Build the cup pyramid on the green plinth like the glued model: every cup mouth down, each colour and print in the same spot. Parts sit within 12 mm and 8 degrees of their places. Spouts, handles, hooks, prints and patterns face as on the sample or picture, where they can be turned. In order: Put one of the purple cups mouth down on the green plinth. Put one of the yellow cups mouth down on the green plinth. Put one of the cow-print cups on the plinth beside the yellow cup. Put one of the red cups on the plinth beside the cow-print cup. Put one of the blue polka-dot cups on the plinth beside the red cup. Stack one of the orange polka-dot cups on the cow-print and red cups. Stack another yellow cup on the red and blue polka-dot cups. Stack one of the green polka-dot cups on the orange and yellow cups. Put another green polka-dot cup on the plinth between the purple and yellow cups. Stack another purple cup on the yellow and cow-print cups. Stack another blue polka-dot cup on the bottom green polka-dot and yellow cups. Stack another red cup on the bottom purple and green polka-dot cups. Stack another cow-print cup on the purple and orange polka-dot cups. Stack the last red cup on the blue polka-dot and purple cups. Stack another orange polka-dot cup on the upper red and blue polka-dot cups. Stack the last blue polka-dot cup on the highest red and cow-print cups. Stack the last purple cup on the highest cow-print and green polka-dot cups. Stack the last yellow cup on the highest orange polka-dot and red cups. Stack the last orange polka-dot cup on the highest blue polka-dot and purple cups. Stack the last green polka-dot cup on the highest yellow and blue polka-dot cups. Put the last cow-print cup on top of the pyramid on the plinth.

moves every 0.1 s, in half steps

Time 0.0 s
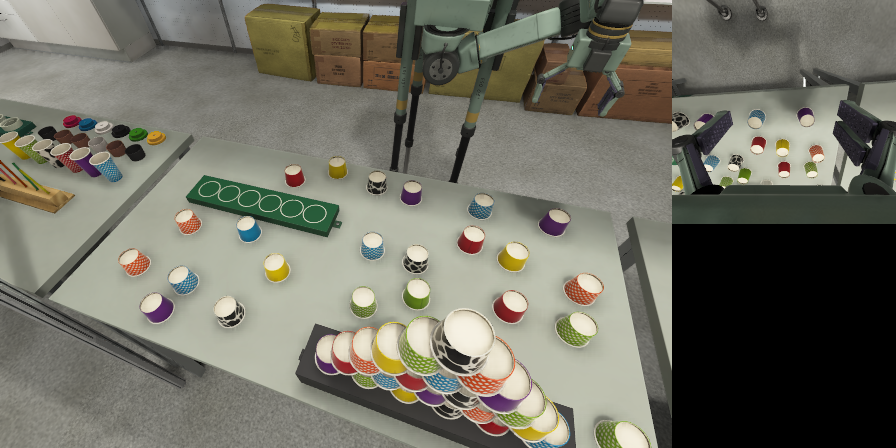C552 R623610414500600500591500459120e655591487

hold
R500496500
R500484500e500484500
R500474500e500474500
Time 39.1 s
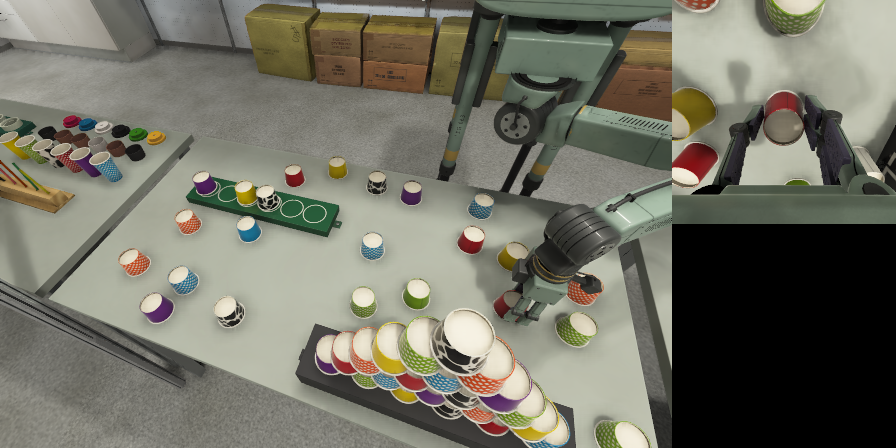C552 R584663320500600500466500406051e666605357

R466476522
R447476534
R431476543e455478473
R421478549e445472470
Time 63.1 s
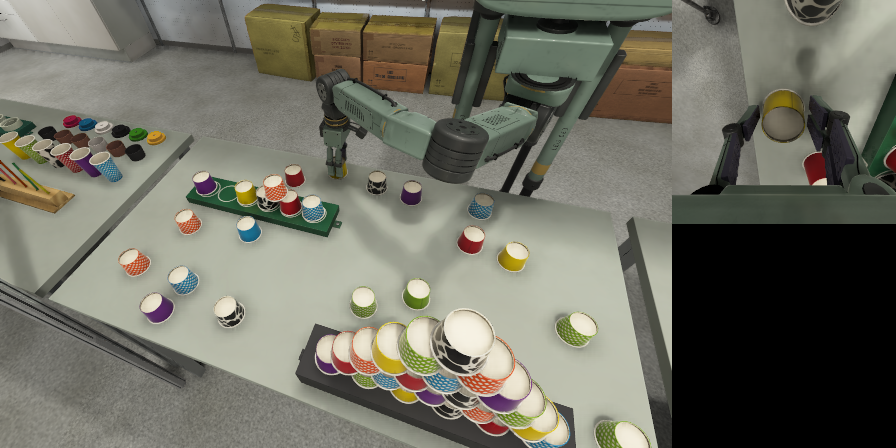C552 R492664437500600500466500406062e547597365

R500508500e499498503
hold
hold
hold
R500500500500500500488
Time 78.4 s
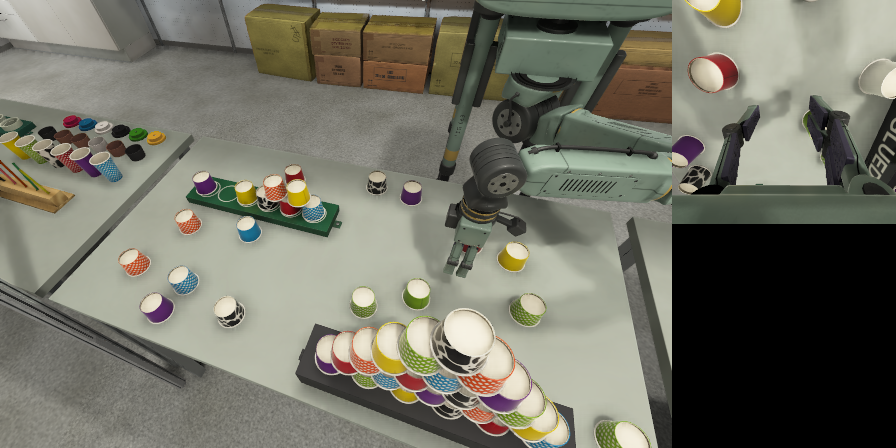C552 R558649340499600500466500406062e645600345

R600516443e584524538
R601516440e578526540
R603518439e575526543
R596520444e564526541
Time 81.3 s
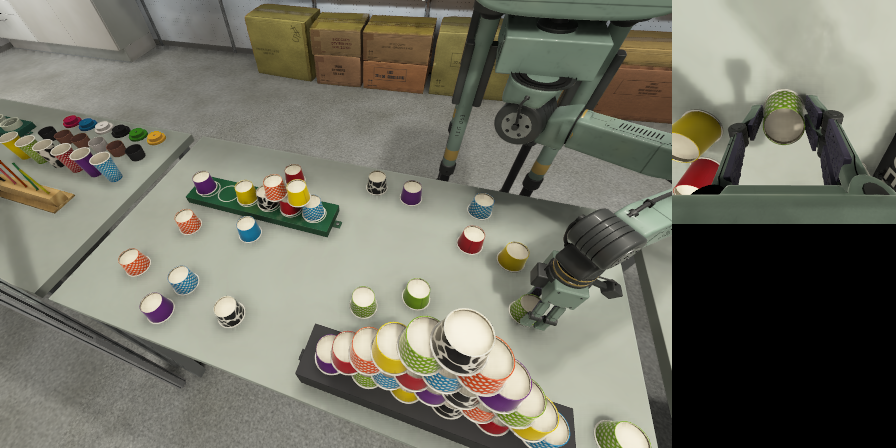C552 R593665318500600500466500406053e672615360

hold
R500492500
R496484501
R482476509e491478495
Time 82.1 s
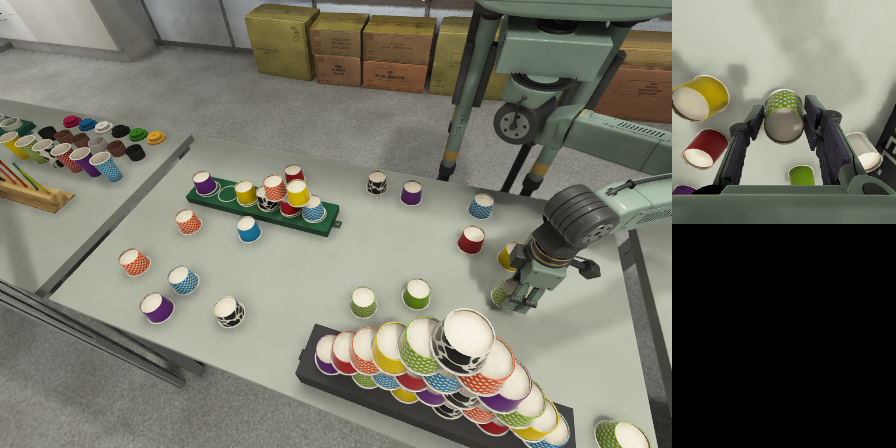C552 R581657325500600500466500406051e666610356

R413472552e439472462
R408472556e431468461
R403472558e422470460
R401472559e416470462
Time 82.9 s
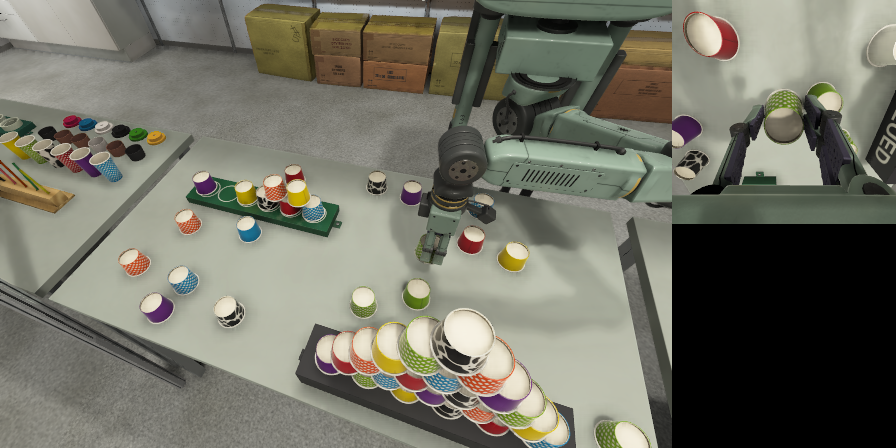C552 R541646349501600500466500406051e632597342

R403476558e399474489
R403474558e397474496
R401474559e391474503
R401474559e392476509
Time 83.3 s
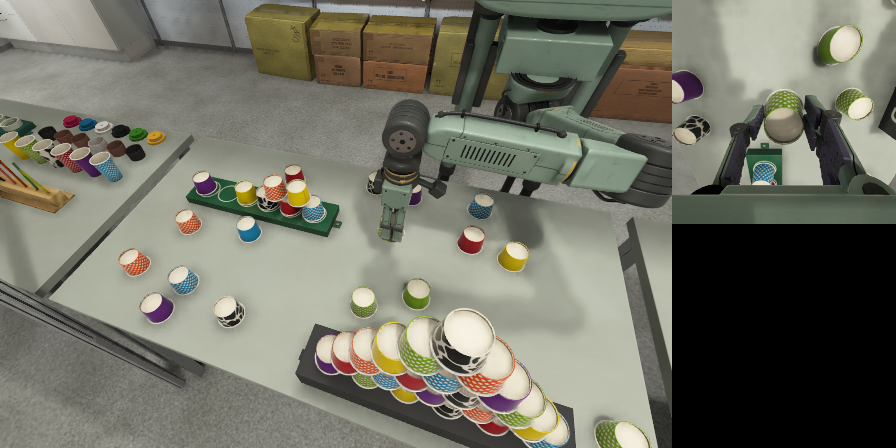C552 R523641359501600500466500406051e610591340

R403476558e395478516
R401476559e392484522
R401478559e393484530
R401478559e396486535
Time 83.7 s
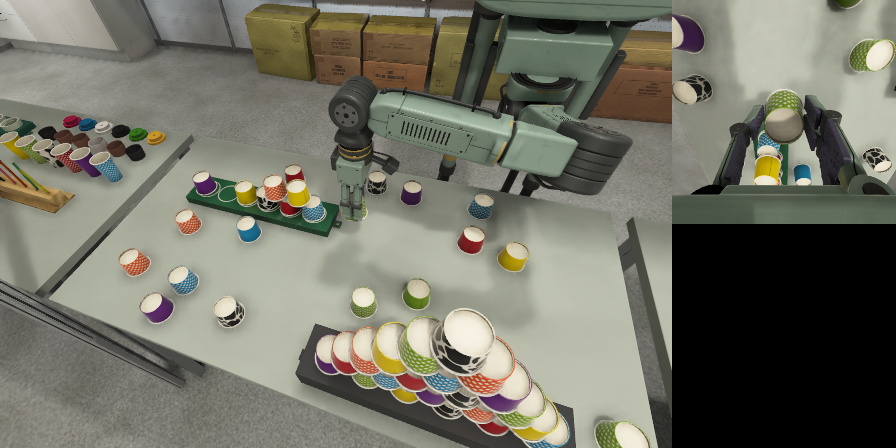C552 R500636373501600500466500406051e588587345

R403480558e398492541
R403480558e400496546
R401484559e401496555
R404486556e407500559
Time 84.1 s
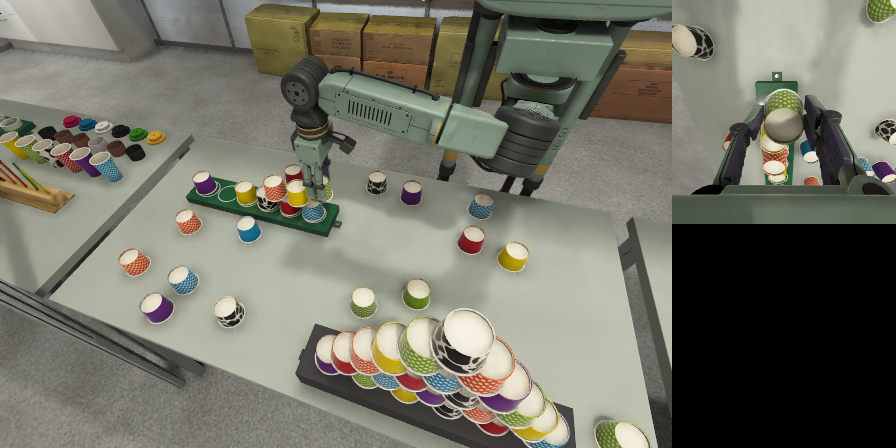C552 R483632383501600500466500406051e567586355

R408490554e413502563
R416496549e421506562
R426500542e433508559
R439502535
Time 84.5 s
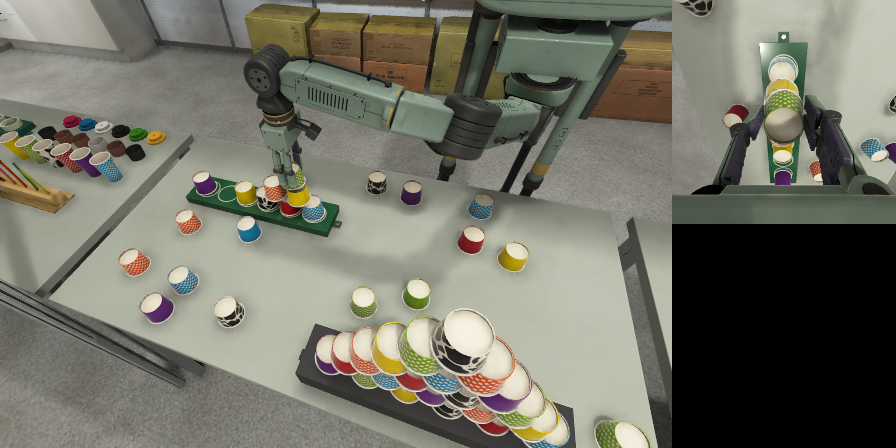C552 R465631394501600500466500406051e550587368

R452506526
R473508513
R492510501
hold
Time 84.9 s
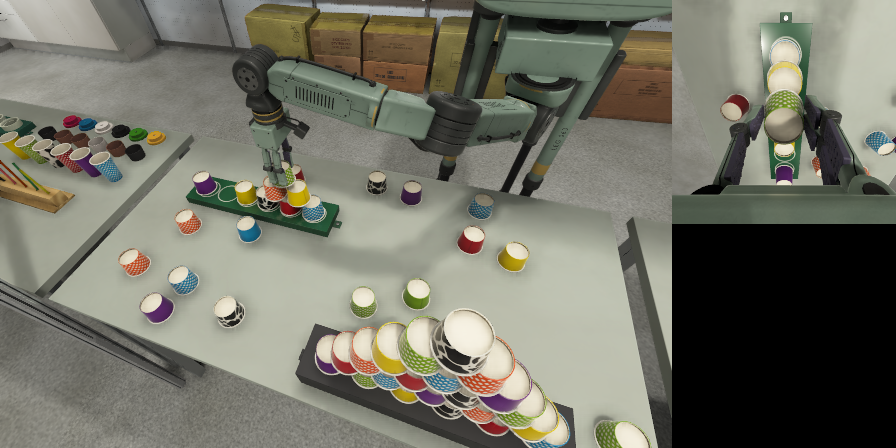C552 R459632397500600500466500406051e544589373

hold
hold
R500508500
R500516500
R500518500
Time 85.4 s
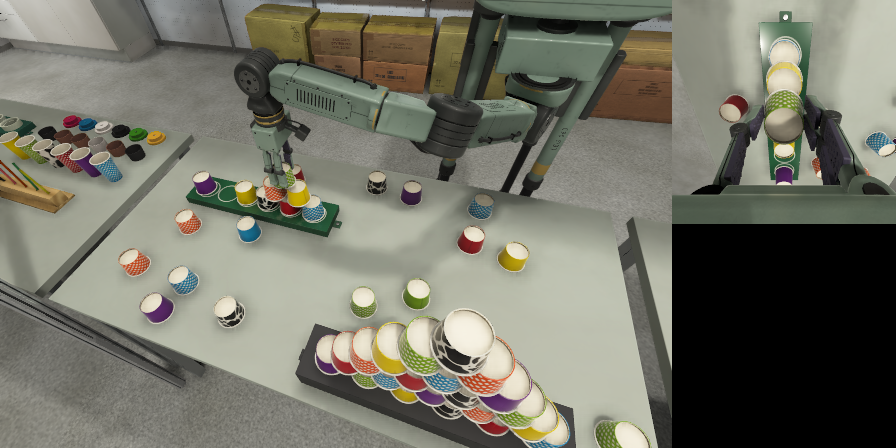C552 R459634397500600500466500406051e544590372

R500512500500500500511
R500506500
hold
hold
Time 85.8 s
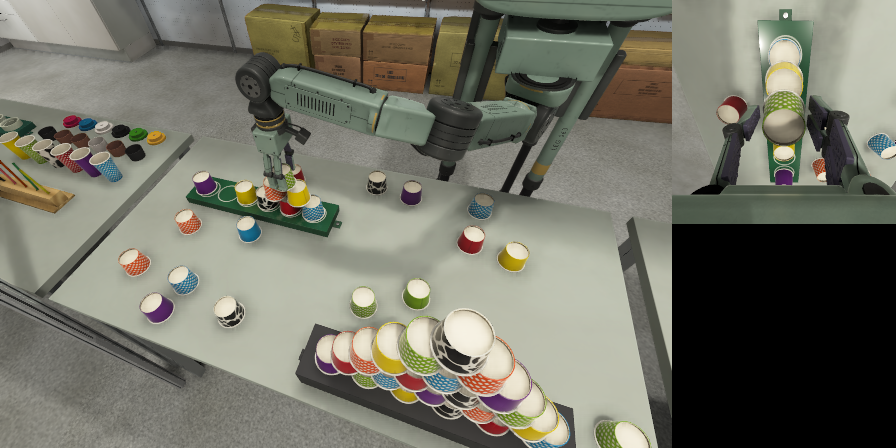C552 R459636397500600500466500406062e544591372

R500496500
R500476500
R504456499e502480510
R514452488e513472501
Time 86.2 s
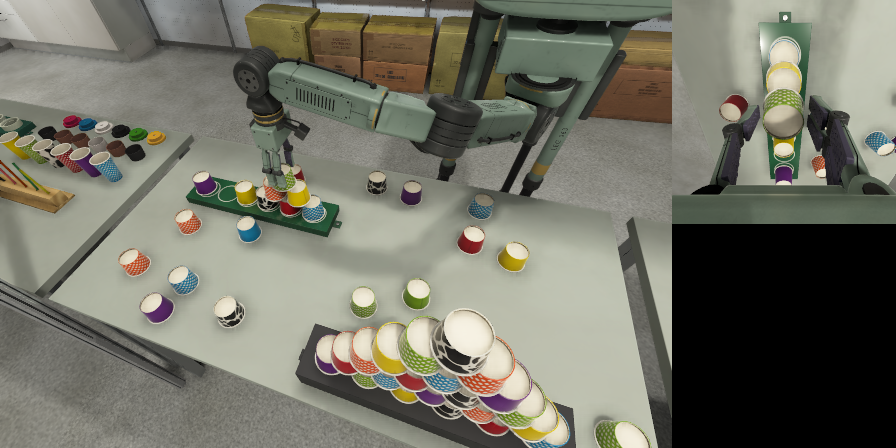C552 R459631397500600500466500406062e544589373

R530462473
R546474458
R558484447
R568494438e568488443
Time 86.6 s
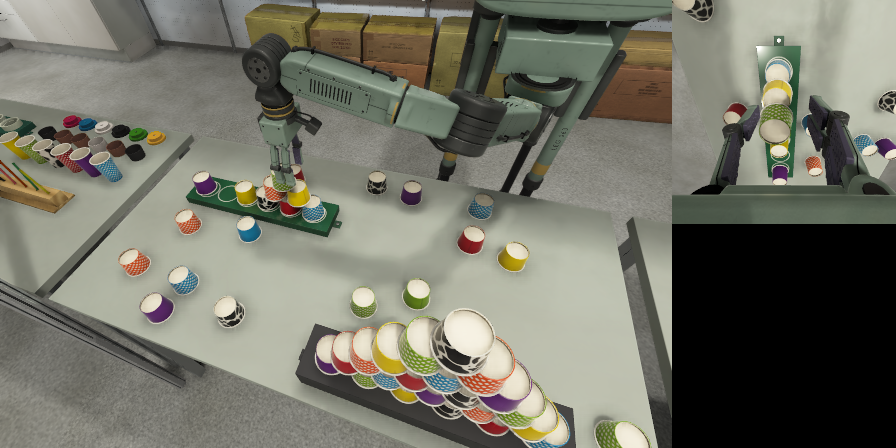C552 R468625390500600500466500406062e552585366

R574500432e578490441
R579504428e580496442
R582508426e585500444
R585512423e591504448
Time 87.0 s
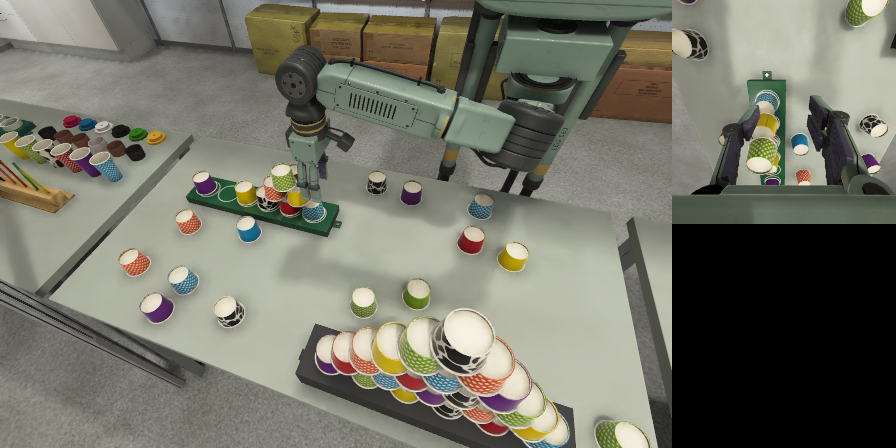C552 R483626375499600500466499406062e570584354

R587514422e594506454
R585516423e591512459
R585516423e590512466
R585516423e590516471
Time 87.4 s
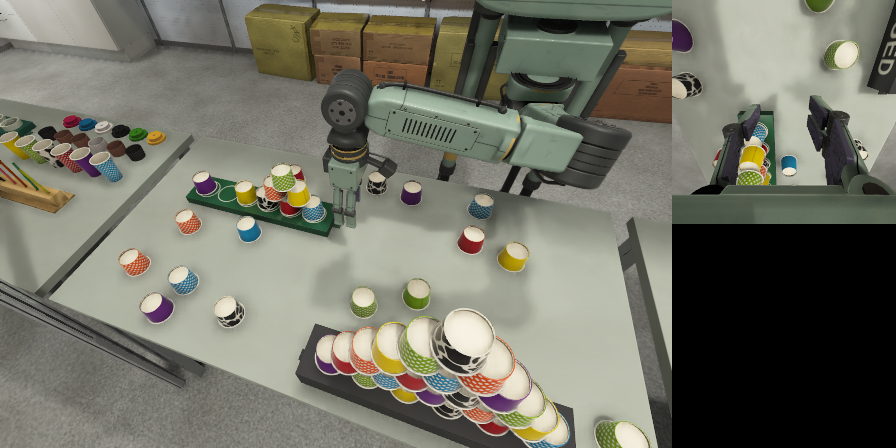C552 R501629359499600500466500406062e589585345

R587516420e590514477
R587516420e588516482
R585516423e585516487
R587516422e582520491
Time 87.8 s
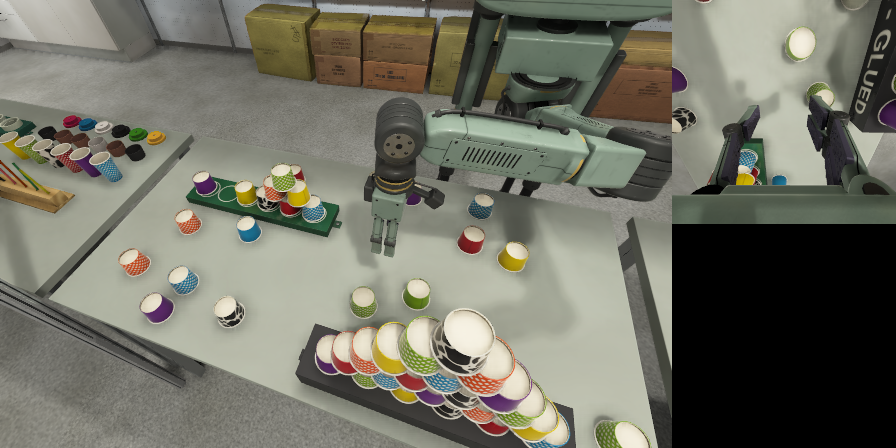C552 R517632345499600500466500406062e608589341

R587514422e580518496
R587514422e577522499
R587516422e572520503
R585516423e569518507
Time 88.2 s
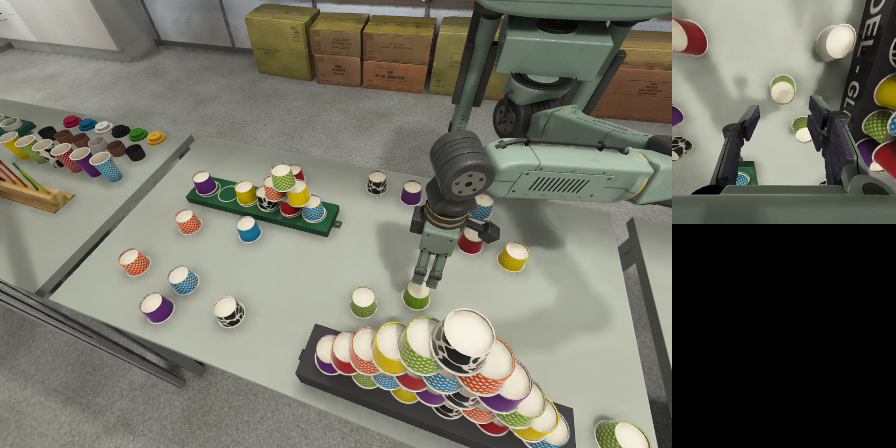C552 R535635329499600500466500406062e625594341

R585514423e561516508
R585514423e558518509
R585514423e551518510
R588514419e550516512
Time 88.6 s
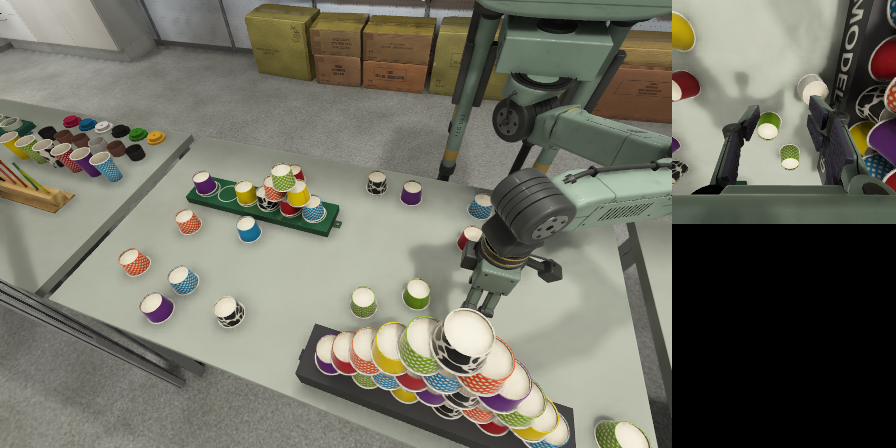C552 R553638313500600500466500406062e638598343

R585514423e541514512
R585516423e536518509
R587516422e532516509
R585516423e525512507
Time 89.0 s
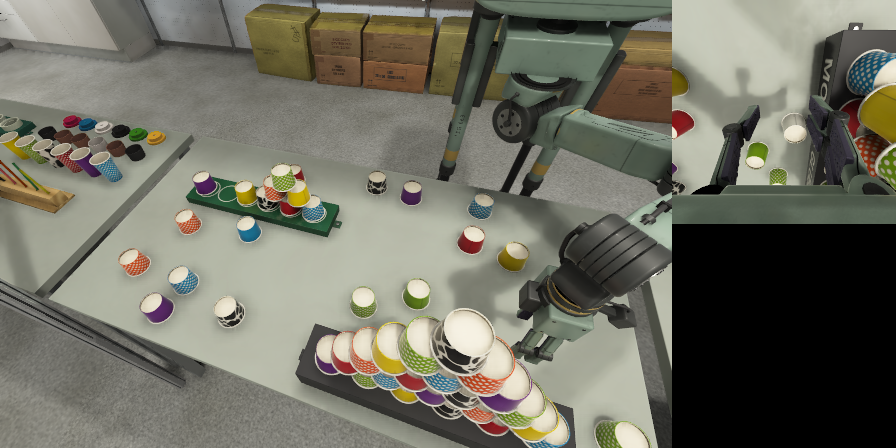C552 R573641295500600501466500406062e645601345

R585518423e519512505
R585520423e514514503
R584524423e509514501
R582528426e503516497
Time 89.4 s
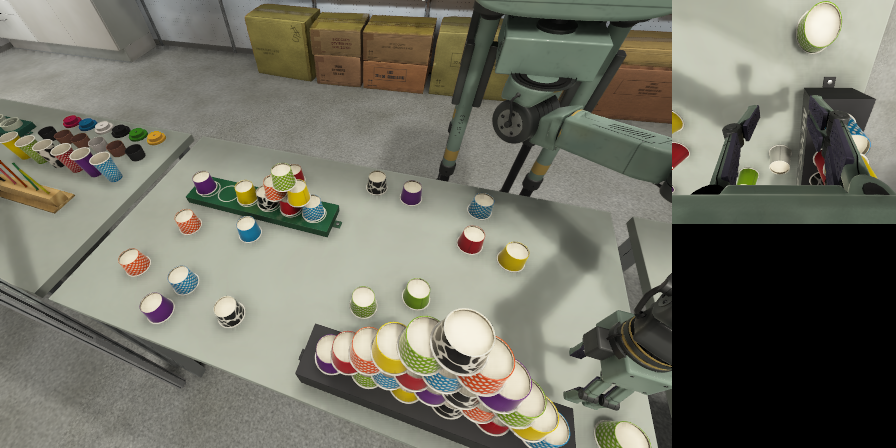C552 R591646279499600501466501406062e648604346

R574530432e499516496
R567534436e493518494
R559536442e488518492
R546532454e488516492
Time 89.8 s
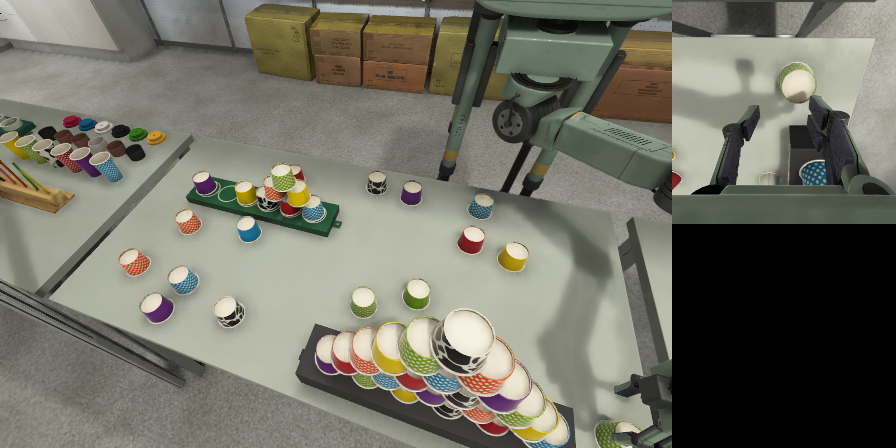C552 R604651267499600501466501406062e647608344

R534528467e491512493
R516520481
R503512492
hold
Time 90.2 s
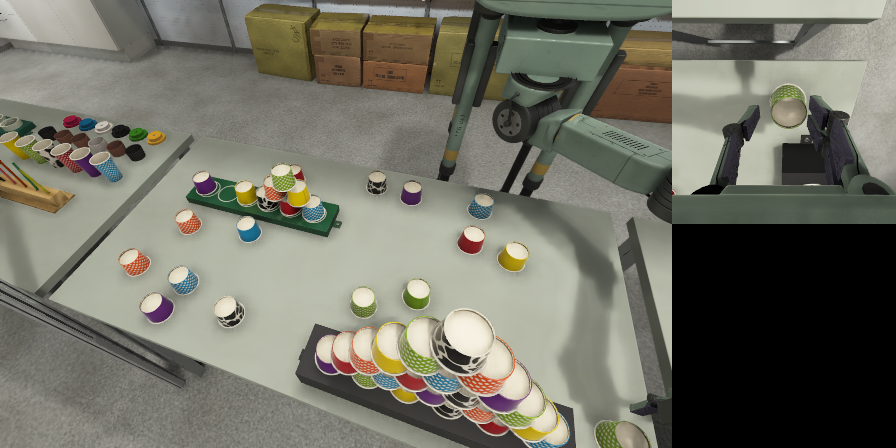C552 R610657261500600501466500406062e646610343

R498500501
hold
hold
hold
R497502493
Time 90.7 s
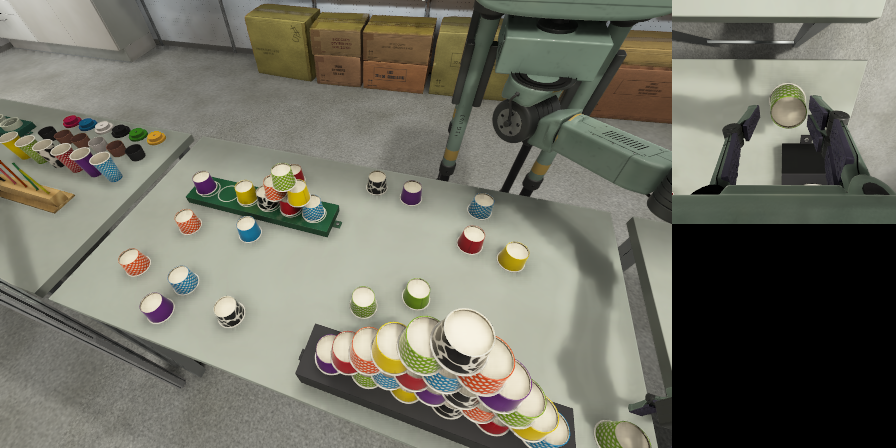C552 R610657261500600500466500406062e646610343

R497508486
R497524488
R499538496
R500536500
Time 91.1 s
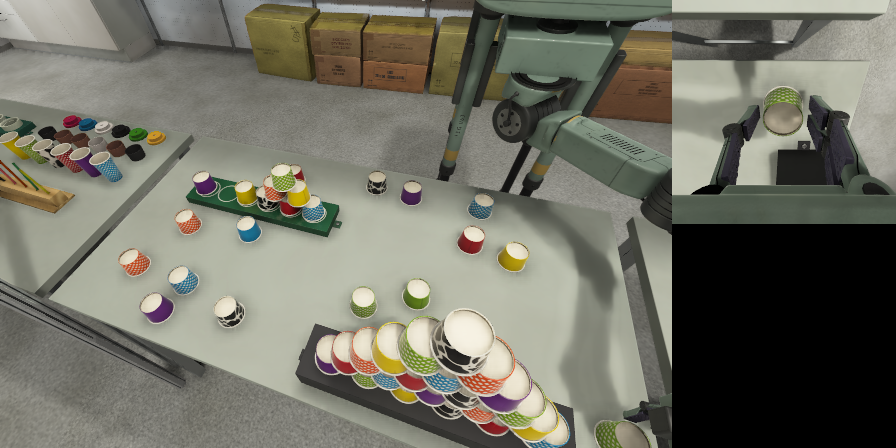C552 R609662260500600500466500406062e644612342

R500524500
R500514500
R500510500
hold
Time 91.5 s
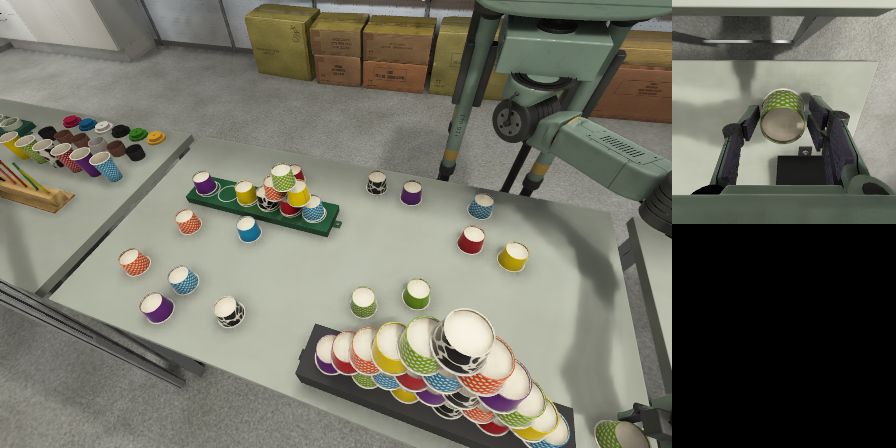C552 R609665260500600500466500406062e645614342

hold
R500498500499500498489
hold
R500500500500500500500
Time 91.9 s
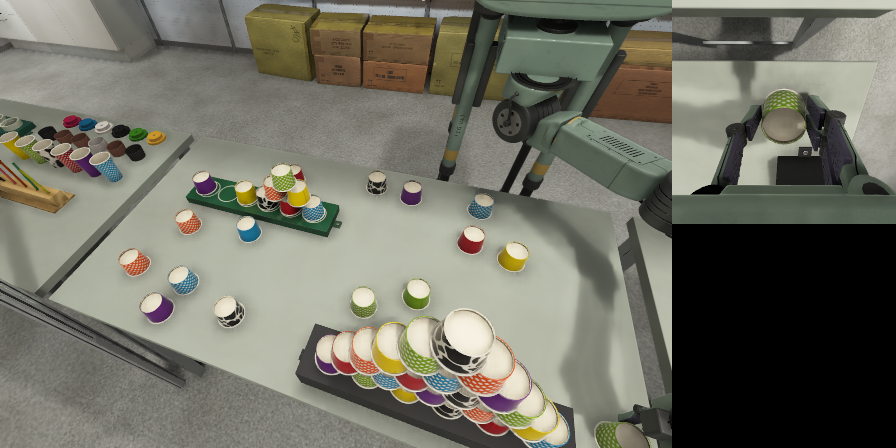C552 R609665260501600500466500406057e645614342

hold
hold
hold
R500500500
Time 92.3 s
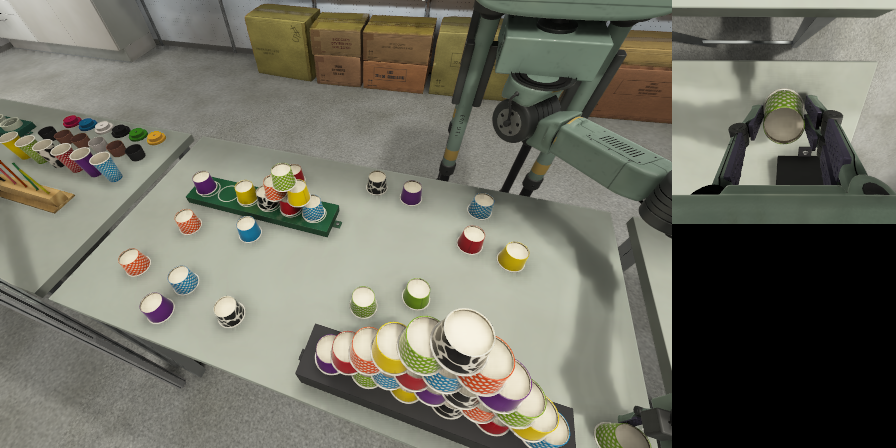C552 R610665260500600500466500406052e645614342

R500492500
R500482504
R495470519
R488462539e531476518
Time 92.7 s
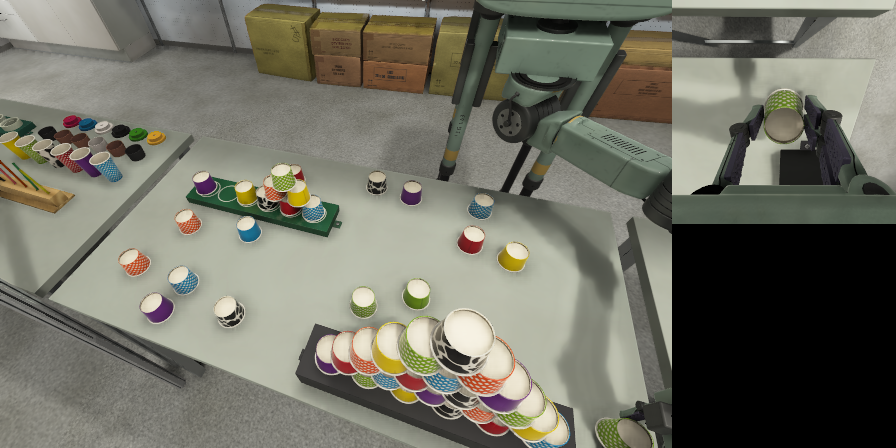C552 R609662261500600500466500406051e646613343

R480454558
R471448572
R458448577
R446450580e523470519
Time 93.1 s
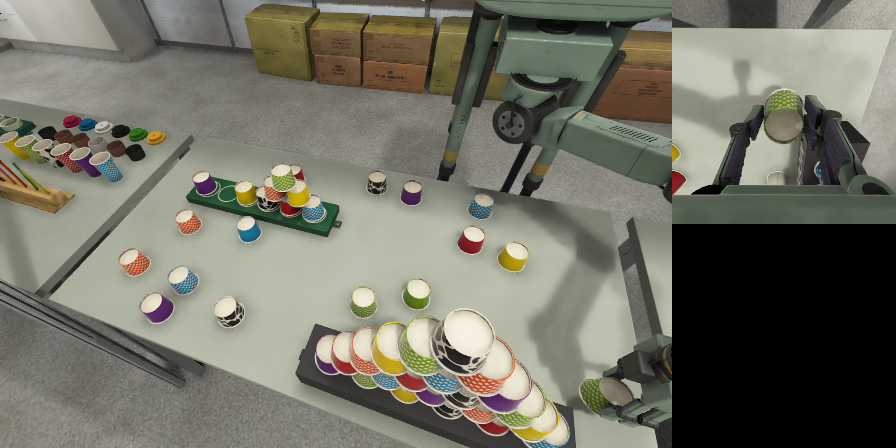C552 R603652275500600499466499406051e654608348

R432452577
R421452572
R409458564
R403460560e462474487
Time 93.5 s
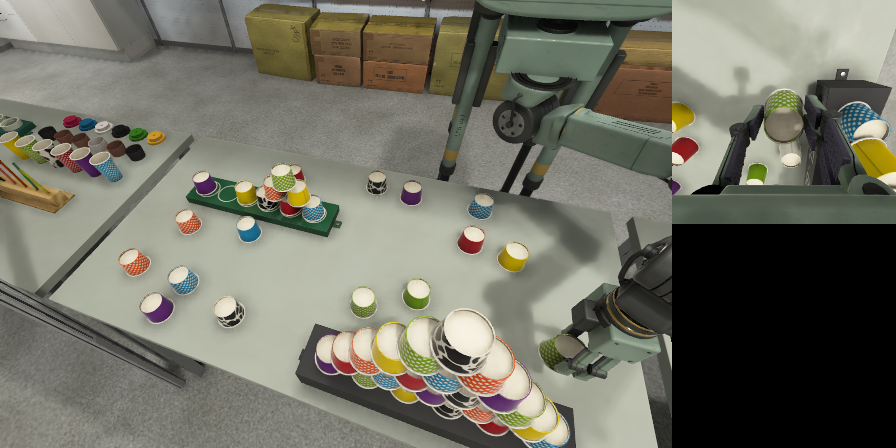C552 R588642289500600499466499406051e653602348

R401462555e453470484
R397462554e446472483
R397466550e438478480
R398470547e432474482
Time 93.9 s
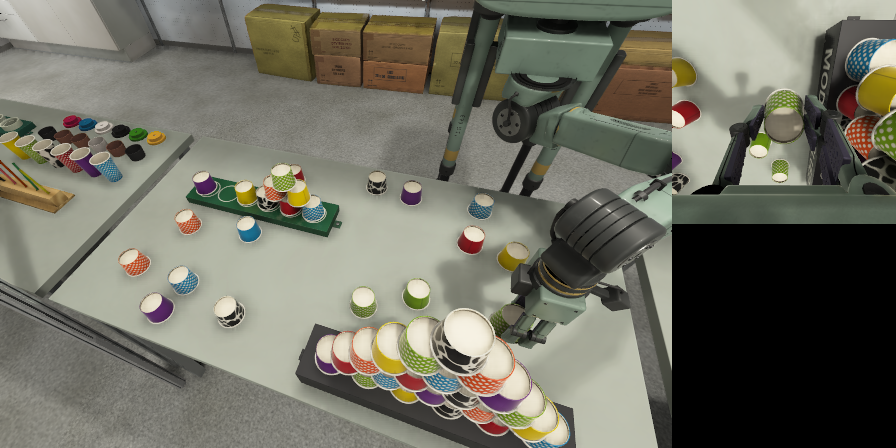C552 R565634301501600500466500406051e642597345

R396468546e427472484
R396470546e423478486
R395470544e418480488
R394470542e415478493
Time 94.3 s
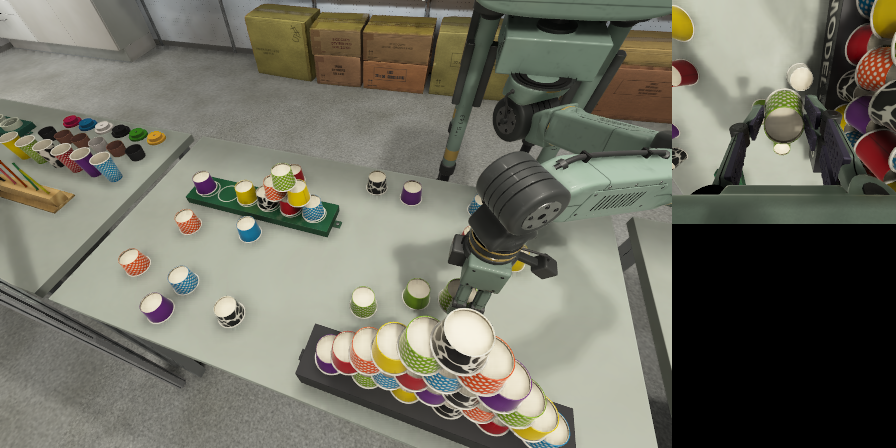C552 R543628310501600500466500406051e626592342

R394470542e410478497
R395472544e408482500
R392472543e405484506
R396472542e406484512
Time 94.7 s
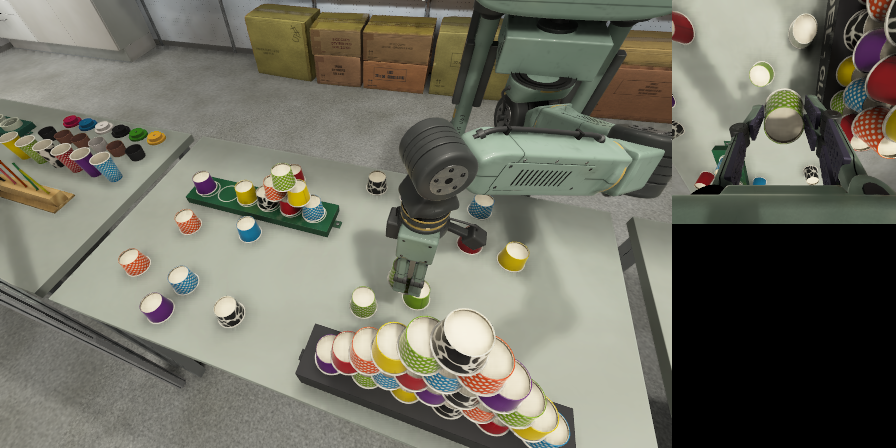C552 R521622319501600500466500406051e607587342

R405476538e410486517
R413478535e416488521
R428482529
R442484523
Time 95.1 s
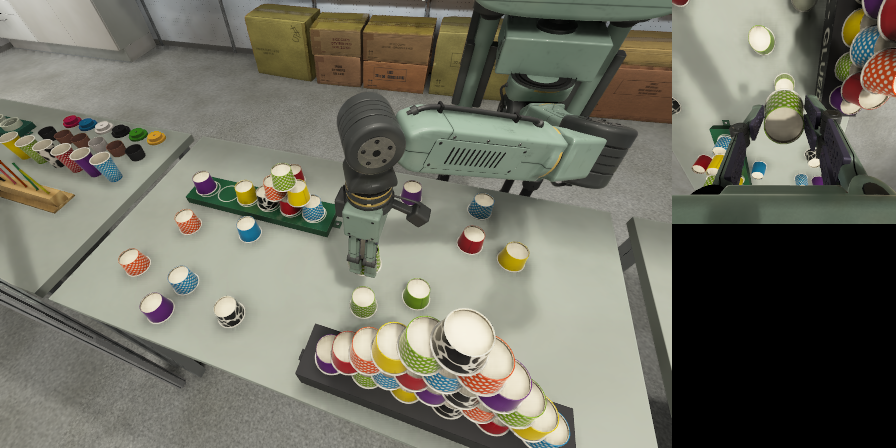C552 R504617326501600500466500406051e589585346

R468492513
hold
hold
hold
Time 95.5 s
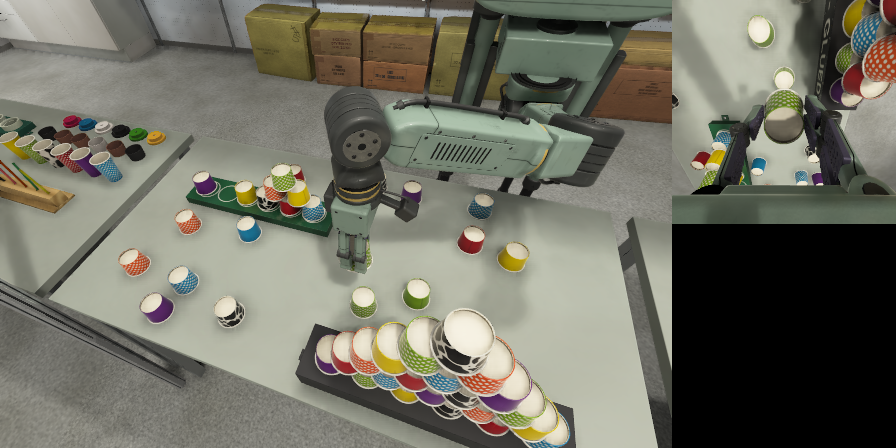C552 R502617327500600500466500406051e585585347

hold
B500499500
B499498500
B498497500
B497496500
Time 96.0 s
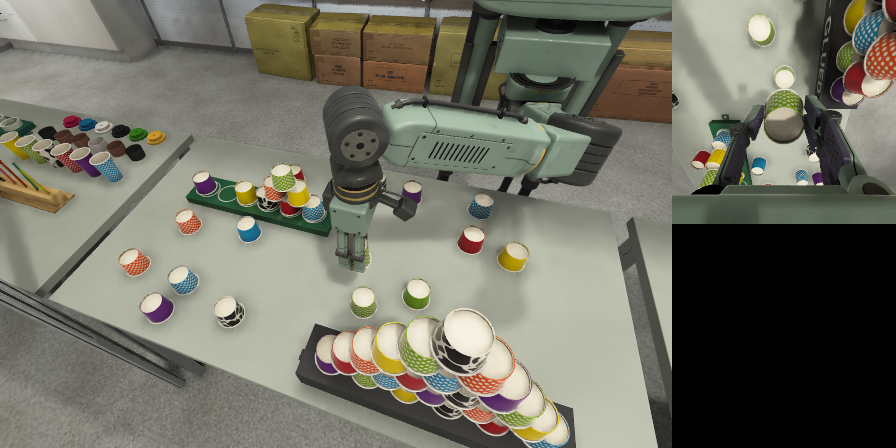C552 R501617328500600500466500406051e584585347

R500498500 B497494500
B497493500
B496492500
B496491500
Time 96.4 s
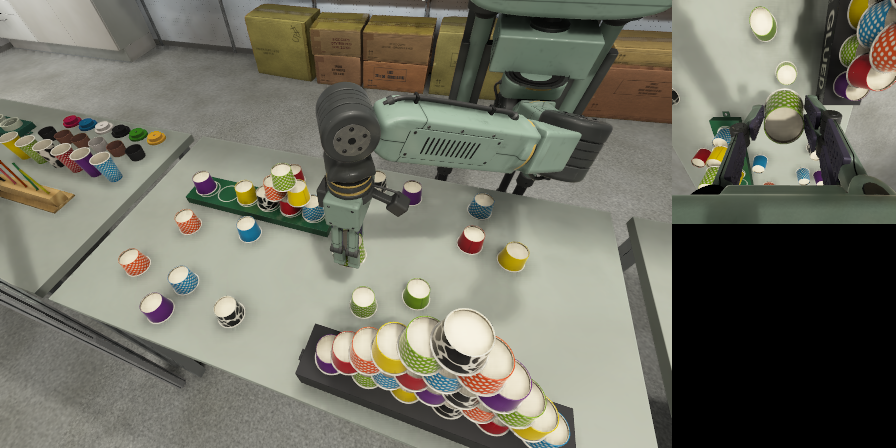C552 R499617330500600500466500406051e582585350

B495490500
B495490500
B495491500
B495491500
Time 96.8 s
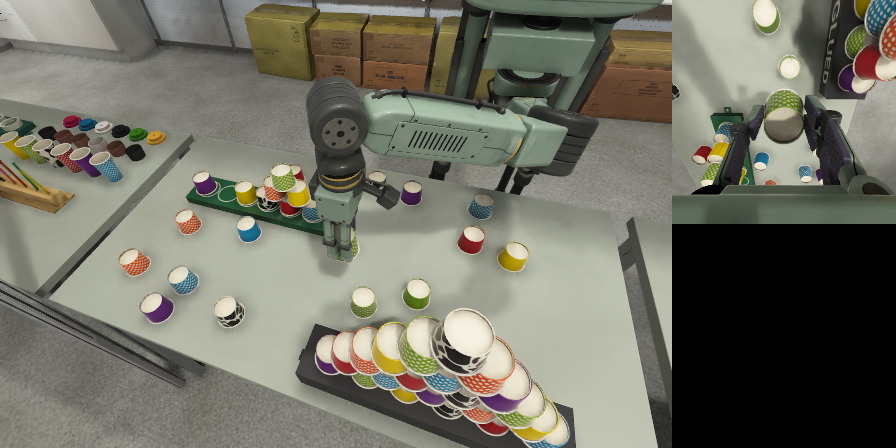C552 R496617333500600500466500406051e579585353

B496491500
B496491499
B496492499
B496493500
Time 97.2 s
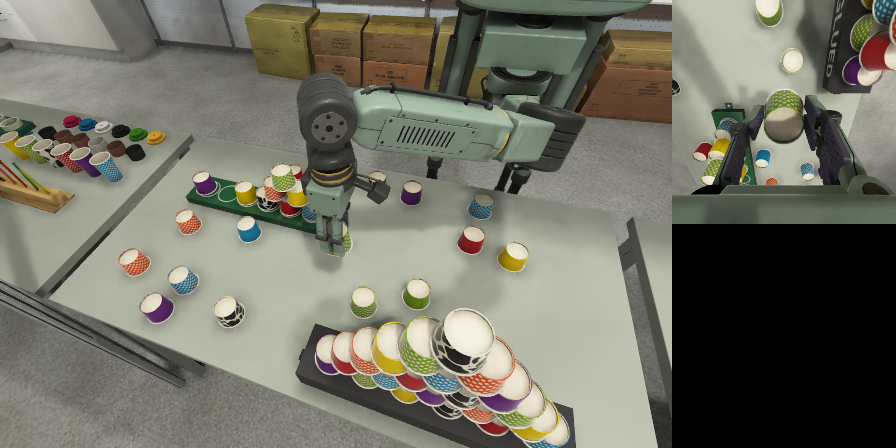C552 R493617336500600500466500406051e576585356

B497495501
B498496500
B499497500
hold
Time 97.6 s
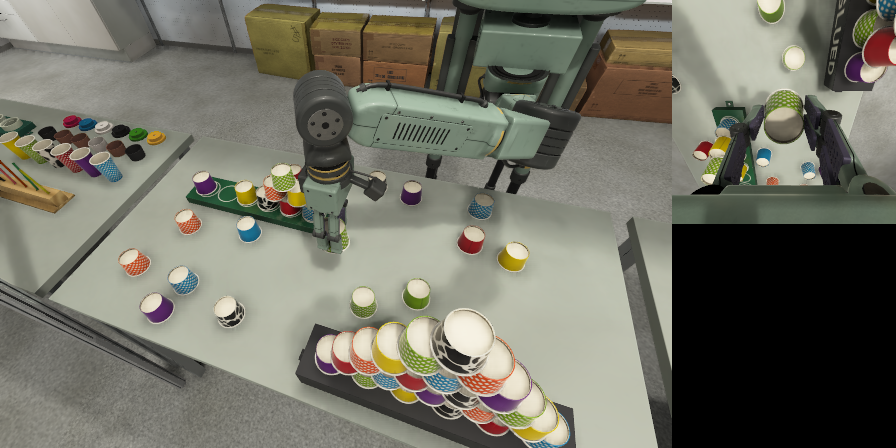C552 R492617337500600500466500406051e575585357

hold
B499499500
B498497500
B497495499
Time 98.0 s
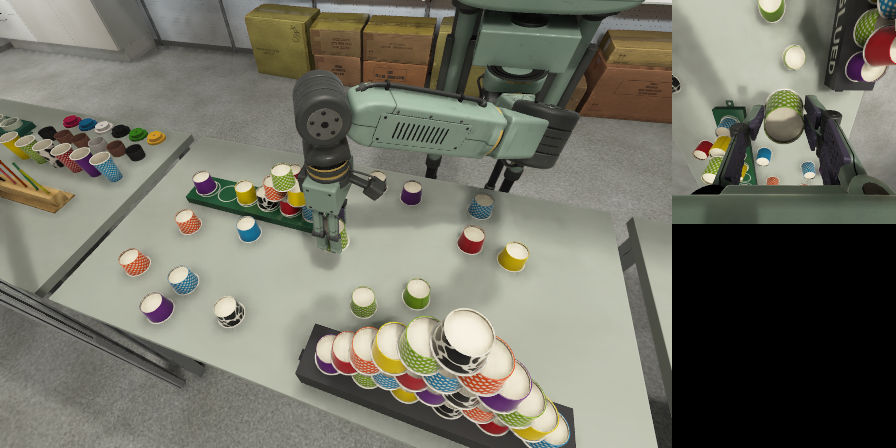C552 R491617338500600500466500406051e574585358

B497494499
B497493500
B496492500
B495491500
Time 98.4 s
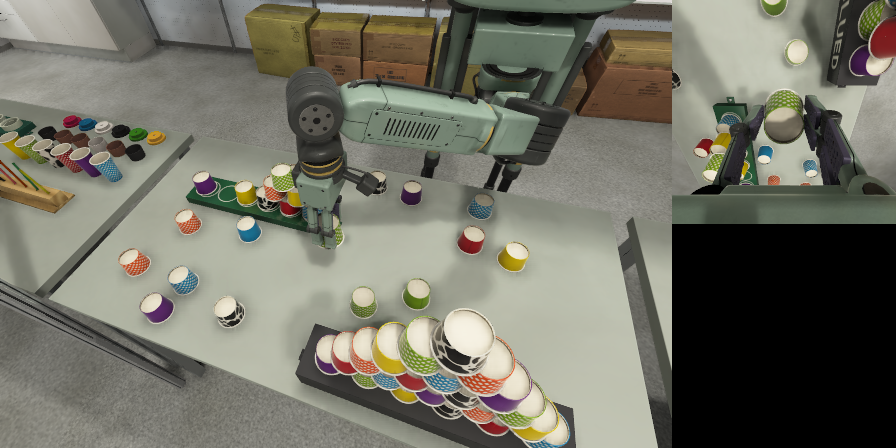C552 R489617340500600500466500406051e572585360

B495491500
B495490500
B495490500
B495490500
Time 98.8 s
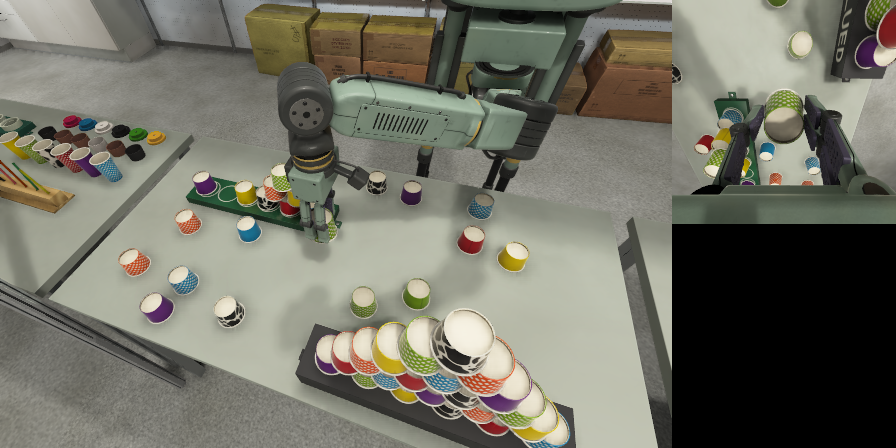C552 R486617344500600500466500406051e569585363

B496491500
B496492500
B496493500
B497493500
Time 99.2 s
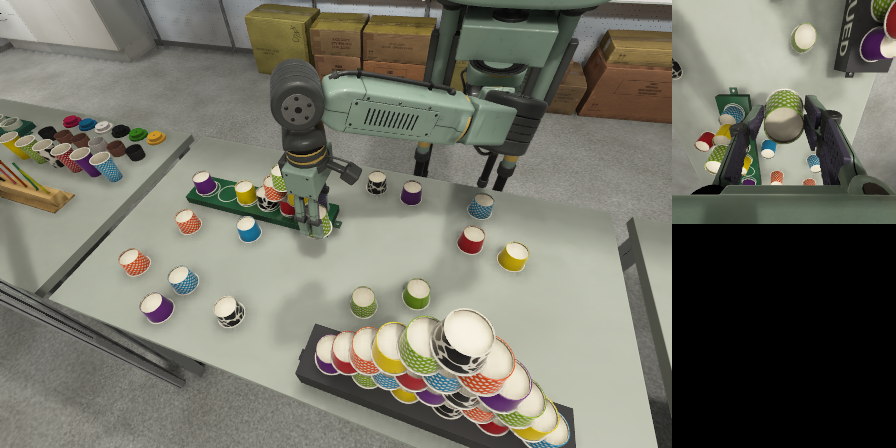C552 R483617347500600500466500406051e566585366

B497494500
B498495500
hold
hold
